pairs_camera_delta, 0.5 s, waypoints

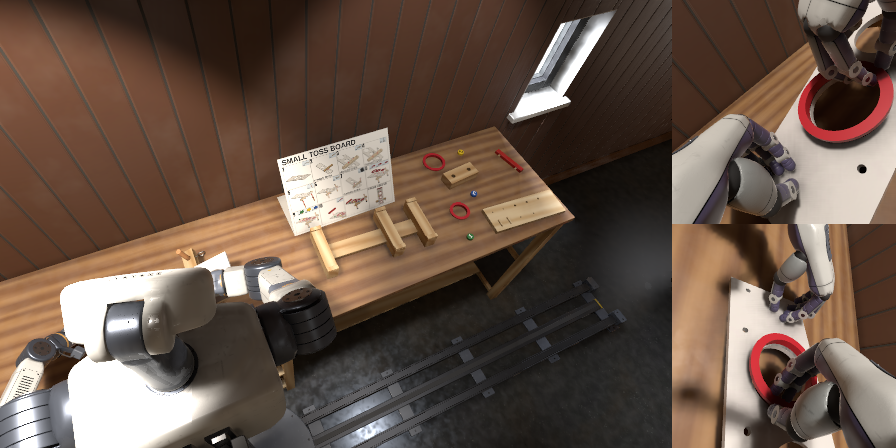R -565 278 1298, 19 41 89, -98 0 21, 6, tips 15 34 124, 24 54 125, 6 56 125, -11 43 56, -22 42 51. L -708 328 1319, 21 42 88, -8 91 -41, 9, tips 15 -36 124, 21 -58 125, 4 -62 125, -12 -62 121, -27 -64 109. Base. Camera 1362, 6 -54 -84

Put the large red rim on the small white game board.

R: position x=+6 y=+0 z=+8 rotation rx=+0.1 ry=+0.1 rz=+0.1 grip=-6 thumb thumb_x=+3 thumb_y=+17 thumb_z=-6 index index_x=-3 index_y=-10 index_z=-3 middle middle_x=+0 middle_y=-7 middle_z=-4 ring ring_x=+0 ring_y=+0 ring_z=+0 little little_x=+1 little_y=+0 little_z=+0 | L: position x=+1 y=+2 z=+3 rotation rx=-0.5 ry=-0.6 rz=+0.2 grip=+13 thumb thumb_x=-1 thumb_y=+8 thumb_z=+1 index index_x=+0 index_y=-8 index_z=+1 middle middle_x=-1 middle_y=-1 middle_z=+1 | base forward=+0 left=-1 turn_left=+0.0
